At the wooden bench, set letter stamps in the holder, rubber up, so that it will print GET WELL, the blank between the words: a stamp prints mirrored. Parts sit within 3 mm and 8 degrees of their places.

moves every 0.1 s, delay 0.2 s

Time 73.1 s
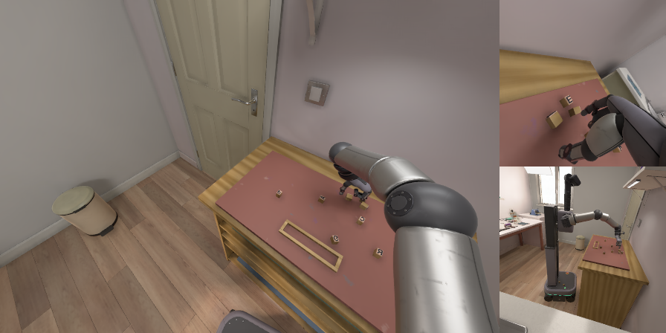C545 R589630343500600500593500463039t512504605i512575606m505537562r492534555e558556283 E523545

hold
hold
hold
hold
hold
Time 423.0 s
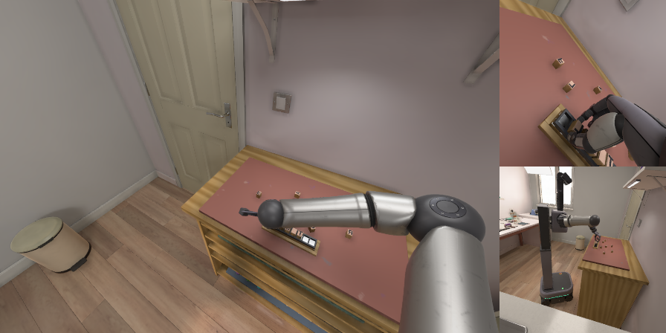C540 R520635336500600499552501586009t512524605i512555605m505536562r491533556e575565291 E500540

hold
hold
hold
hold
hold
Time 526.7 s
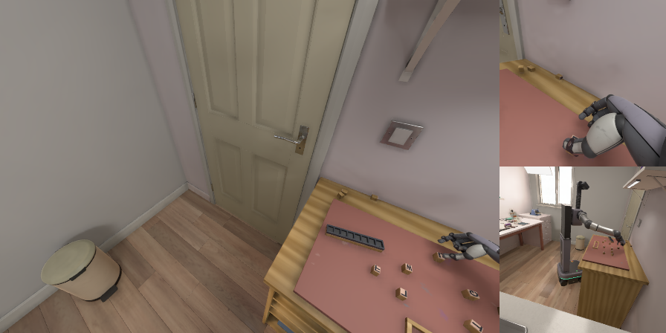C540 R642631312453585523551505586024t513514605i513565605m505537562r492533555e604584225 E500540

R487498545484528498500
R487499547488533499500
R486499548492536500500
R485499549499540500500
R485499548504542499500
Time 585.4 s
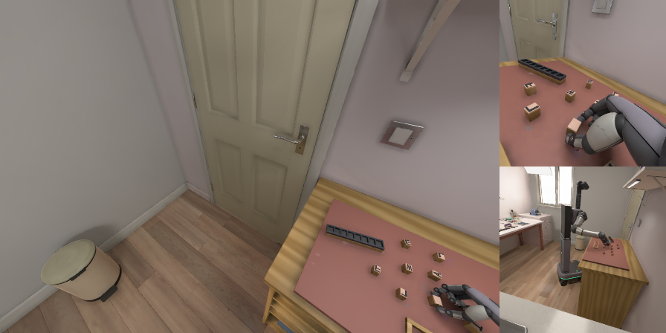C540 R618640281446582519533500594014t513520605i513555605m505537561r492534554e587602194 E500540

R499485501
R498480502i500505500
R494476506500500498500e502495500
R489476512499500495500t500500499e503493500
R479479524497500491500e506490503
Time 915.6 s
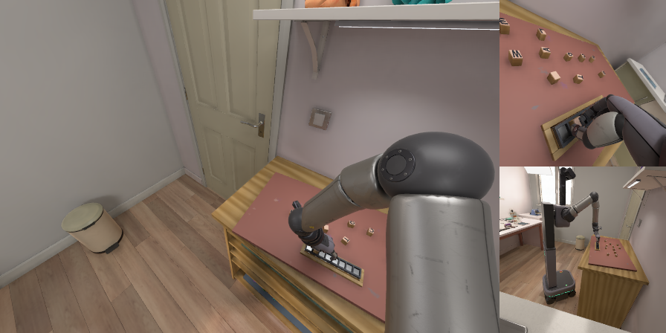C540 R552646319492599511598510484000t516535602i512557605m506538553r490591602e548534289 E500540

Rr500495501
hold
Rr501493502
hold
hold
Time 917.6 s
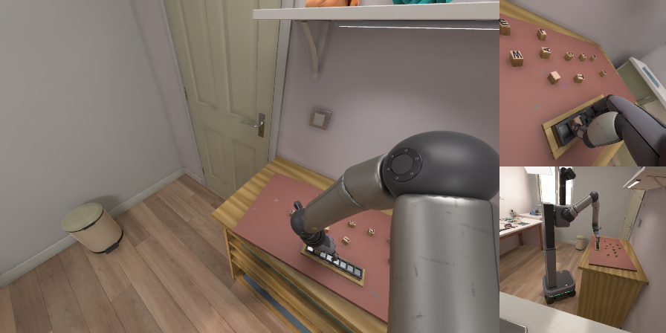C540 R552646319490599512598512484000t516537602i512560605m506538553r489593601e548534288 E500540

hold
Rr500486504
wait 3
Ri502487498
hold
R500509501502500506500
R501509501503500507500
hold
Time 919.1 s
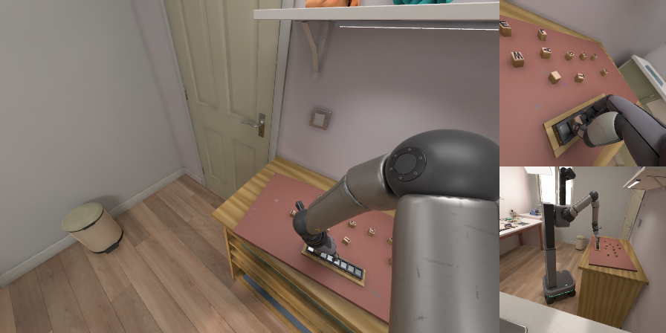C540 R552646318488598514598514485000t515539601i512562605m506538553r489596600e549533288 E500540

hold
hold
R500510502503500508500
R500510502504500509500
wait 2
R499510502
hold
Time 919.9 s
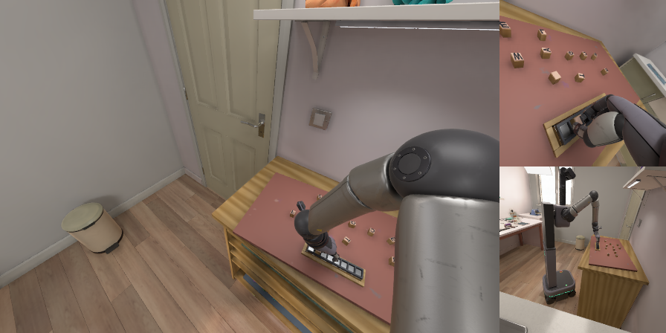C540 R552646319486598516597517485000t515539601i512562605m506538553r489597600e549532287 E500540

hold
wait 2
R499510502503499507500
R499510502503499508500i501492499r500486505
hold
R499510502503500508500
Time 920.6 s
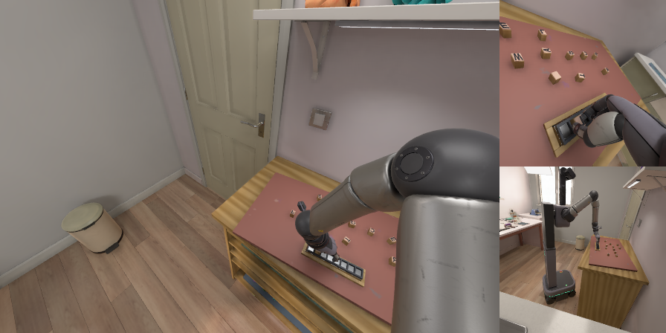C540 R552646319485597517597518485000t515538601i512562605m506538553r489597600e550532287 E500540

R500510502
hold
hold
hold
hold
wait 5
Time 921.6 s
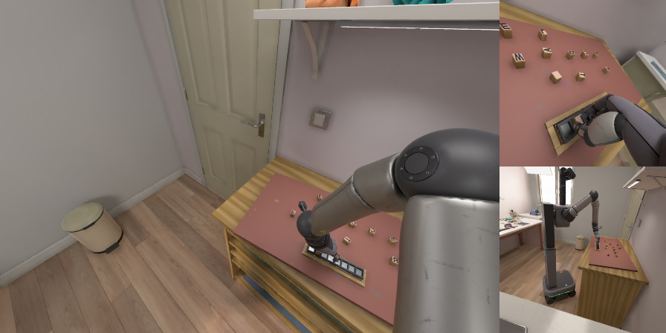C540 R552646319483597517597519485000t515540601i511564605m506538553r489599599e550532287 E500540

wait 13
R499509503497499502500i501493500r500490504
R498508504492499499500
R498506505487498496500
R498505504485498495500
R499504503484499496500
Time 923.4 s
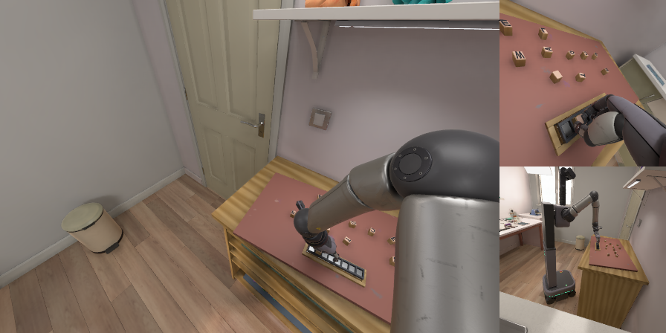C540 R552646319487598511598515484000t514542600i511566605m506538553r488598599e550533287 E500540

R500502501486499498500t502521483i502487499
R501501500491500500500i502485499
Rt501518485
hold
Rt501517486i502485499
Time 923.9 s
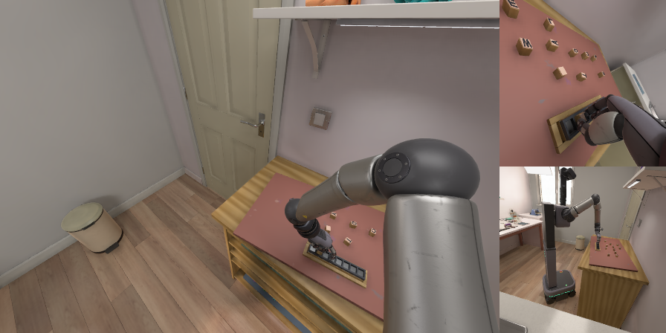C540 R551646319493599492599506484000t513548597i511571605m506538553r489589603e549538291 E500540

hold
Rt501516487i502485499
hold
hold
R501501499500501500500t499497501i502487500m500499507r500480501
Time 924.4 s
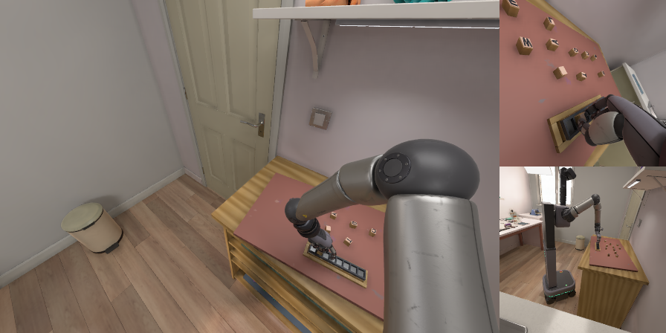C540 R551646319493599492598506484000t513548596i510572605m506538553r489589603e550538291 E500540

R502501499500502500500t501467509i503484500r502449482
R502500499499504499500t501464508i503482500r503448454
R502500499499505499500t501463505i503484499m500500505r503467454
R500500500499505499500t500489501i502486499r501493473
R500500500500505499500t499502500i502488498r500499493
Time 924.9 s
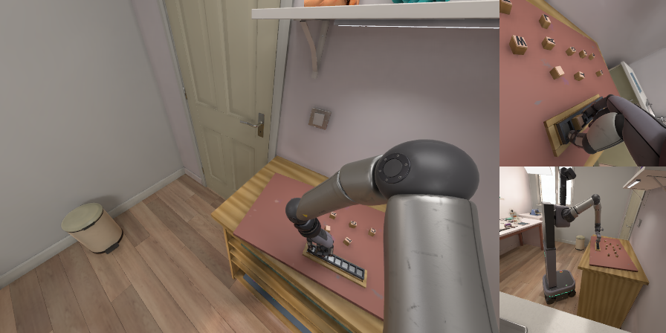C540 R552646318493599491598505481017t513520604i512563606m506537560r491535574e549538291 E500540

R499500500500505499500t499508500r500500497
R500500500500505499500t499506500r500500497
R500500501500505499500t500504500
R500500501500506498500
R499500500503512497500i500494499
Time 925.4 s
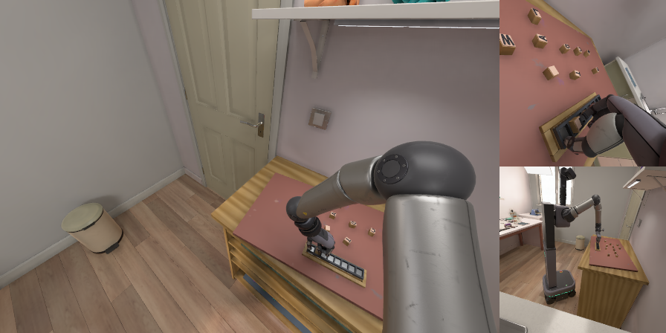C540 R553646318495599491596503473017t512517605i514557605m506536563r491534556e550539292 E500540

R498500499506519495500i500496499
R497500499507521495500i500497499
R498500499507517496500i500499500
R498500499505510497500
Ri499500500
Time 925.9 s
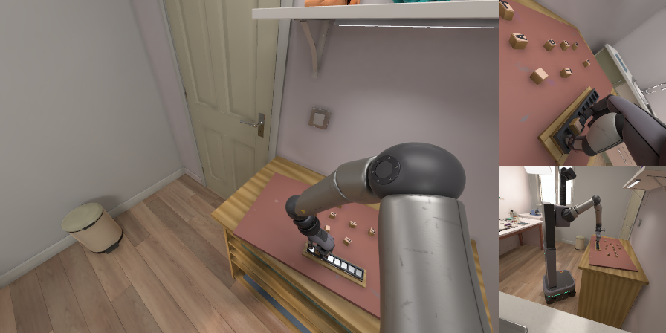C540 R553647318498600497589500454014t513519605i513555605m506536563r491534556e549540292 E500540

R499499500501502499500i500501500
R499500500500501500500i500502500
Ri500502500
Ri500502500
Ri500502500
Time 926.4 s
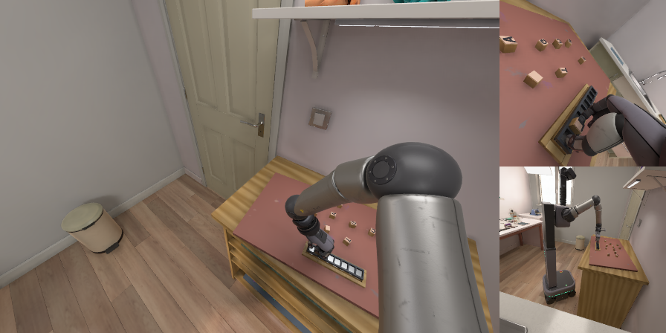C540 R553647318500600500585500448015t513519605i513557605m506537563r491534556e548540293 E500540

Ri500502500
hold
hold
hold
hold
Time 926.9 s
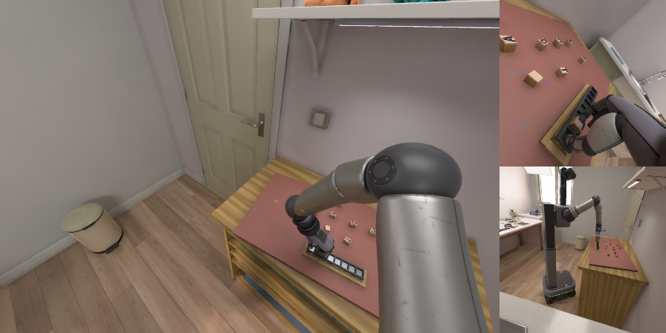C540 R553647318500600500585500448016t513519605i513559605m506537563r491534556e548540293 E500540

hold
hold
hold
hold
hold
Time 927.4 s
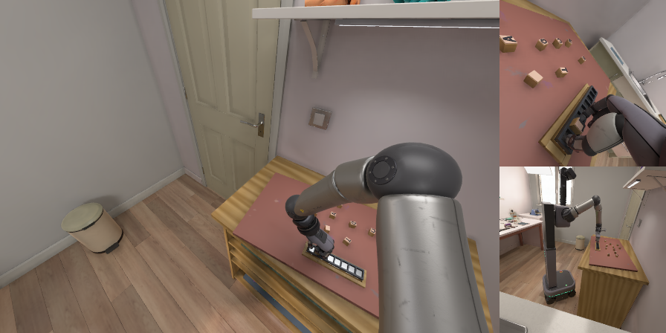C540 R553647318500600500585500448016t513519605i513559605m506537563r491534556e548540293 E500540

hold
hold
hold
hold
hold
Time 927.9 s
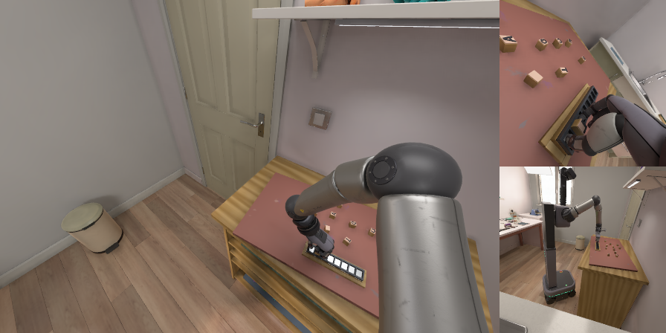C540 R553647318500600500585500448016t513520605i513560605m506537563r491534556e548540293 E500540

hold
hold
hold
hold
R500499499t500497500i500503500
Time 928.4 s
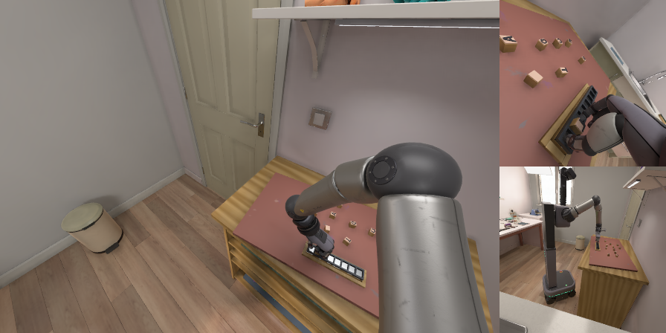C540 R553647318500600500585500448016t513520605i513560605m506537563r491534556e548540293 E500540

R501499499t500488500i500511500
R502499498t500480500i500519500
R503499497t500481500i500518500
R503500497t500482499
R503500497e498498499
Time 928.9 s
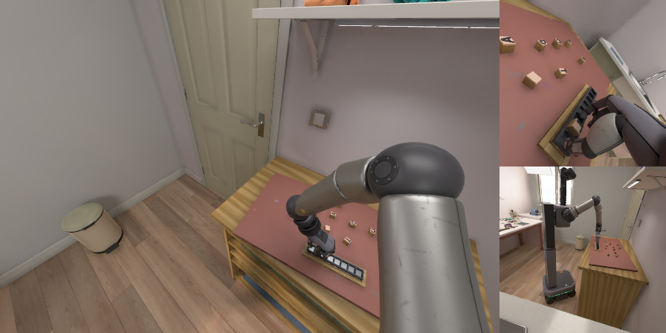C540 R554646318500600500585500448033t513509605i513572605m506537563r491534556e548540293 E500540

R504499497t500498500
R503499497
R504499497
R504499497
R504500496
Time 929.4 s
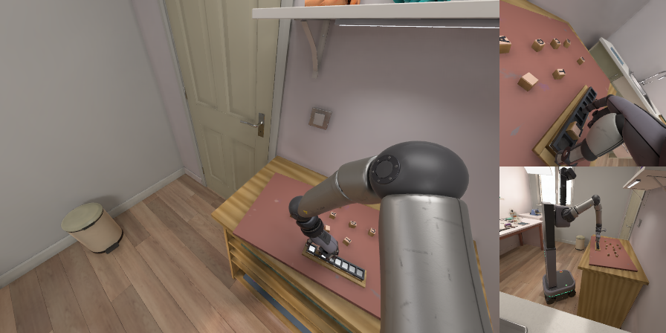C540 R556647316500600500585500448049t513497605i513581605m506537563r491534556e549539292 E500540

R504500496
R504499496
R503500497t500501500
R502501498
R501503499
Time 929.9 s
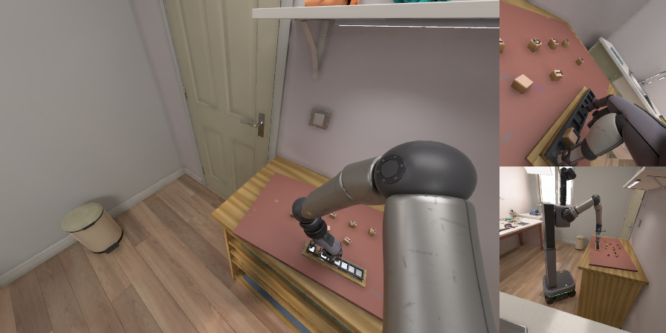C540 R558646315500600500585500448049t512497605i513581605m506537563r491534556e550539291 E500540

R500504499
R499505500
R499505500
R499504499
R499502499
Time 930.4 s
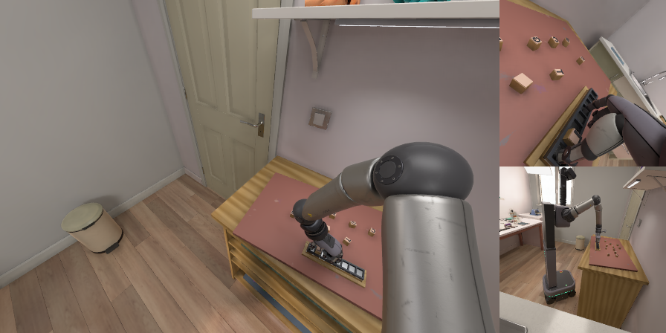C540 R558648315500600500585500448048t512498605i513581605m506537563r491534556e550540292 E500540

R499501499
hold
hold
hold
hold
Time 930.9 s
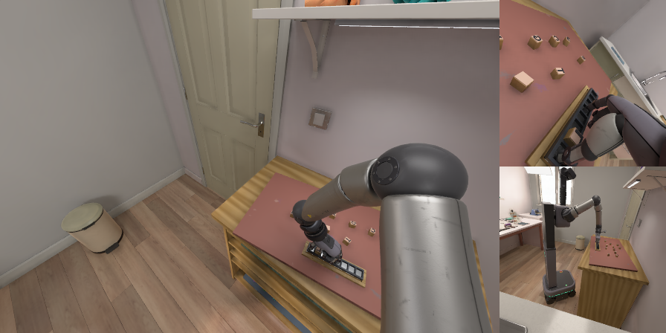C540 R558649315500600500585500448049t512498605i513582605m506537563r491534556e550541293 E500540

hold
hold
hold
Rt501501500
hold
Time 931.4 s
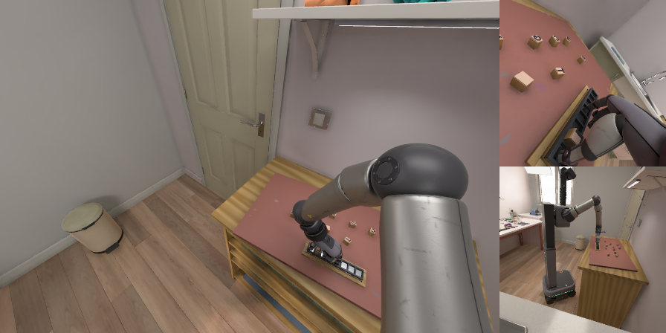C540 R558649315500600500585500448049t512498604i513582605m506537563r491534556e550541293 E500540

hold
hold
hold
hold
hold
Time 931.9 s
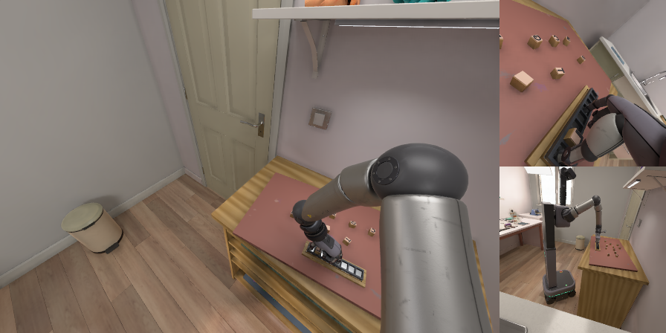C540 R558649315500600500585500448049t513498604i513582605m506537563r491534556e550541293 E500540

hold
hold
hold
hold
R498501500
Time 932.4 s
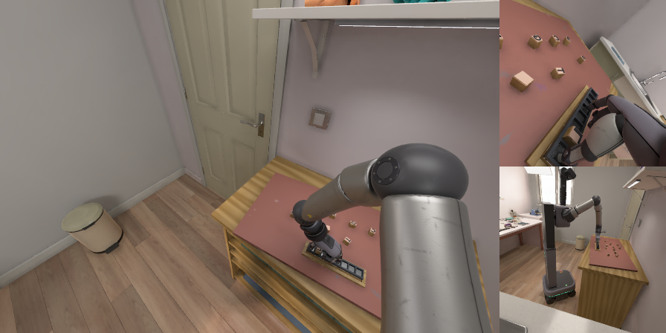C540 R558649315500600500585500448049t513498604i513582605m506537563r491534556e550541293 E500540

R497501500500501500500
R495501501
R494501501500502500500
R493500501t500499500
R492501502500502500500i500498501
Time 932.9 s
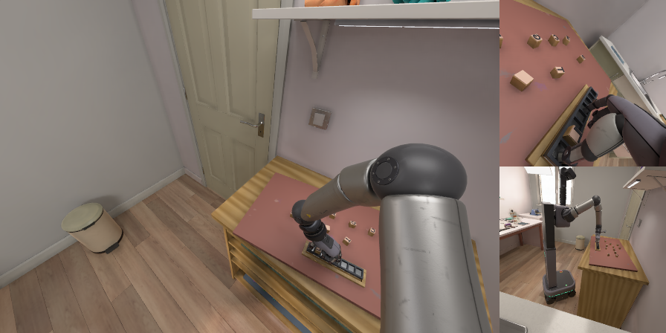C540 R557649315500600500585500447047t512499605i513582605m506537563r491534556e550541293 E500540

R491501502t500497500
R490501503500502499500
R489501503500502499500t500494499
R489502503500503500500t501492499i499495501
R489502503t500490499i498493501
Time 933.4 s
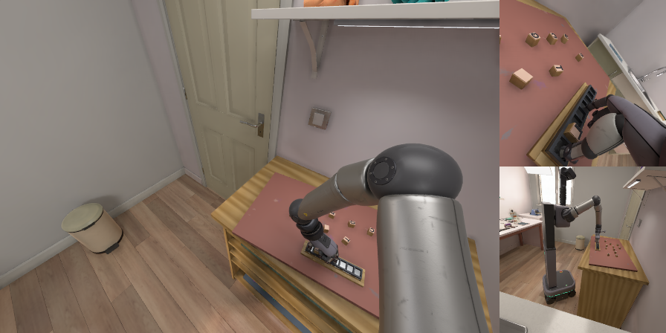C540 R555649315500600500584500445044t512503605i514584605m506537563r491534556e548541293 E500540

R488502503500503500500t501489498i498492501
R487502503t501488498
R487502503499502500500t500496499m500500499
R488501503499502500500t500505500i498488502m500500498r500500498
R491501502t500510501i499487502m500500497
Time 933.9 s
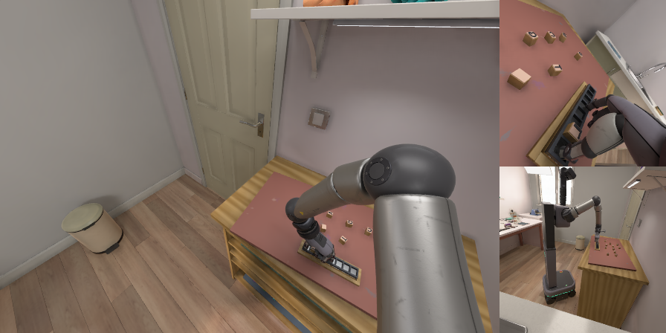C540 R552649316500600501582501442046t513502605i514583605m506537563r491534556e547541294 E500540

R492501501500502500500t500507501i499489502r500500497
R493502501t500503500i499490501m500500497
R493502501500502499500t500491499i498498500m500500502r500500502
Rt501489498
Rt501489498i498496500
